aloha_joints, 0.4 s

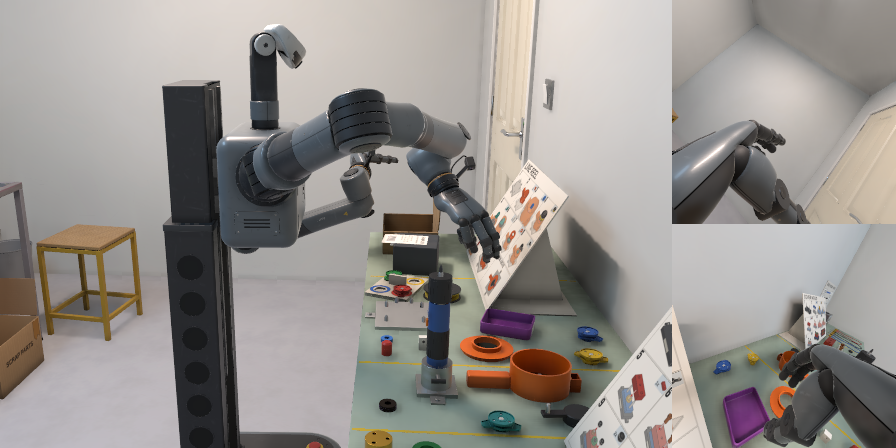R joints 109 75 -100 120 -111 97 -39, 509 -224 166, 31 -1 -95, 29 -95 11, 56, tips 16 10 124, 27 83 124, 6 83 125, -13 40 67. L joints -29 14 2 139 -82 -79 147, 330 474 247, 72 69 3, 66 -68 -31, 96, tips 17 13 122, 29 -106 123, 6 -107 125, -18 -107 121. Torso joints 539. Base. Camera 250 -1509 582, -3 96 -27, 100 3 0
[-0.500, 0.253, 0.036, 2.426, -1.430, -1.372, 2.574, 1.00, 0.017, 0.013, 0.122, 0.029, -0.106, 0.123, 0.006, -0.107, 0.125, -0.018, -0.107, 0.121, 1.910, 1.305, -1.742, 2.091, -1.929, 1.690, -0.674, 0.59, 0.016, 0.010, 0.124, 0.027, 0.083, 0.124, 0.006, 0.083, 0.125, -0.013, 0.040, 0.067, 0.539, 0.000, 0.000, 0.000]

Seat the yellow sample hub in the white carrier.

[-0.500, 0.253, 0.036, 2.426, -1.429, -1.372, 2.574, 1.00, 0.017, 0.013, 0.122, 0.029, -0.106, 0.124, 0.006, -0.107, 0.125, -0.018, -0.107, 0.121, 1.849, 1.351, -1.753, 1.906, -1.945, 1.574, -0.821, 0.59, 0.017, 0.010, 0.124, 0.026, 0.083, 0.124, 0.006, 0.083, 0.124, -0.013, 0.040, 0.066, 0.539, 0.000, 0.000, 0.001]
